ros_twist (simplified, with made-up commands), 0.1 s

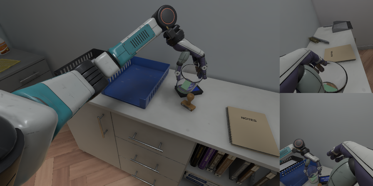R 512 -6 371, -15 75 -64, 82 45 34, 93, tips 15 -10 122, 21 103 119, 4 105 123, -13 105 119, -28 101 98. L 602 234 183, -23 -26 -94, -71 71 -2, 74, tips 16 -2 123, 21 -95 122, 4 -86 123, -12 -87 120, -28 -88 105. Camera 134 58 489, 56 52 -64, 68 -73 0

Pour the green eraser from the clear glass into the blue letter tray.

right_twist: {linear: {x: 0.000, y: 0.000, z: 0.000}, angular: {x: 0.00, y: 0.00, z: 0.00}}
right_gripper: {position: 0.093}
right_thumb: {thumb_x: 0.000, thumb_y: 0.000, thumb_z: 0.000}
right_index: {index_x: 0.000, index_y: 0.000, index_z: 0.000}
right_middle: {middle_x: 0.000, middle_y: 0.000, middle_z: 0.000}
right_ring: {ring_x: 0.000, ring_y: 0.000, ring_z: 0.000}
right_little: {little_x: 0.000, little_y: 0.000, little_z: 0.000}
left_twist: {linear: {x: 0.043, y: 0.195, z: 0.001}, angular: {x: 0.47, y: -0.33, z: -0.05}}
left_gripper: {position: 0.059}
left_thumb: {thumb_x: 0.000, thumb_y: 0.000, thumb_z: 0.000}
left_index: {index_x: 0.000, index_y: 0.000, index_z: 0.000}
left_middle: {middle_x: 0.000, middle_y: 0.000, middle_z: 0.000}
left_ring: {ring_x: 0.000, ring_y: 0.000, ring_z: 0.000}
left_little: {little_x: 0.000, little_y: 0.000, little_z: 0.000}
